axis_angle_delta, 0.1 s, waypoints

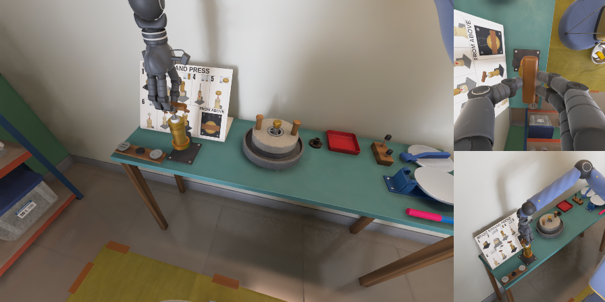R 637 331 247, 0 0 -100, -100 3 0, 22, tips 0 -23 176, 15 21 178, -15 22 177. Camera 151 21 570, 68 17 -71, 24 -97 0

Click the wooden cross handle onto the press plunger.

position: 0.1 -0.1 -0.2; rotation: -0.05 -0.16 -0.99 0.7; gripper: 2.9; thumb: 0.0 -0.4 0.1; index: 0.0 0.4 0.0; middle: 0.0 0.4 0.0
